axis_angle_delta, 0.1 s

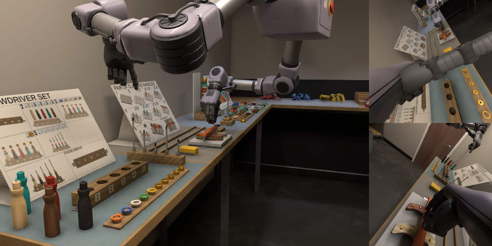R 395 -257 953, 0 0 -100, -9 100 0, 22, tips 15 26 124, 22 63 126, 5 64 125, -12 43 55, -28 40 51. L 390 329 1122, -9 15 -98, -49 85 17, 76, tips 122 -1 32, 30 -143 97, 5 -40 64, -11 -38 59, -27 -36 55. Base. Camera -233 1029 1196, 51 -84 -18, -86 -52 0

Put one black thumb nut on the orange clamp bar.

right position: -0.1 5.2 -0.1; rotation: 0.05 -0.03 1.00 6.0; gripper: 0.8; thumb: 0.2 1.8 -0.5; index: -0.1 -0.9 -0.3; middle: 0.0 -0.8 -0.3; ring: 0.0 0.0 0.0; little: 0.0 0.0 0.0
left position: 0.0 0.0 0.0; rotation: -0.96 -0.26 0.07 0.1; thumb: 0.0 0.0 0.0; index: 0.0 0.0 0.0; middle: 0.0 0.0 0.1; ring: 0.0 0.1 0.0; little: 0.0 0.1 0.1
